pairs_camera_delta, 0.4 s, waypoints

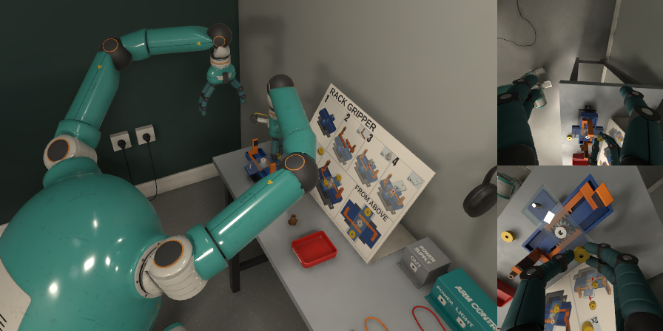R 84 -35 1307, -1 74 68, 23 -66 72, 14, tips 0 -16 145, 12 14 146, -12 15 146. L -83 -198 1389, 0 74 67, 91 -29 31, 123, tips 0 71 146, 12 -70 146, -12 -70 146. Base. Camera 946, 0 -74 -68

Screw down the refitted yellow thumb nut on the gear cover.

R: position x=-1 y=+0 z=+0 rotation rx=-0.3 ry=+37.6 rz=+34.5 grip=-14 thumb thumb_x=+0 thumb_y=+14 thumb_z=-6 index index_x=+0 index_y=-12 index_z=-4 middle middle_x=+0 middle_y=-12 middle_z=-4 | L: position x=+0 y=+0 z=+0 grip=-1 thumb thumb_x=+0 thumb_y=+0 thumb_z=+0 index index_x=+0 index_y=+0 index_z=+0 middle middle_x=+0 middle_y=+0 middle_z=+0 | base forward=+0 left=+0 turn_left=+0.0
